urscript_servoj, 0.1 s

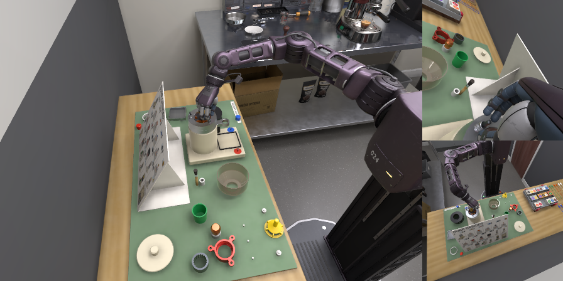R joints 104 68 -112 73 125 -57 -51, 531 -374 1033, 0 0 -100, 71 71 0, 18, tips 12 24 104, 20 55 105, 5 55 106, -9 34 55, -18 34 49. Torso joints 701. Base. Camera 635 340 1665, -10 -68 -73, -99 17 -2
servoj([1.8224, 1.1835, -1.9471, 1.2780, 2.1840, -1.0029, -0.8821])
rq_move(197)
set_thumb([0.012, 0.024, 0.104])
set_index([0.020, 0.055, 0.105])
set_middle([0.005, 0.055, 0.106])
set_ring([-0.009, 0.034, 0.055])
set_little([-0.018, 0.034, 0.049])
set_torso([0.701])
set_base([0.000, 0.000, 0.0000])

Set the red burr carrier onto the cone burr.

servoj([1.8534, 1.1839, -1.9329, 1.2753, 2.1695, -1.0438, -0.8591])
rq_move(196)
set_middle([0.005, 0.056, 0.106])
set_little([-0.018, 0.033, 0.050])
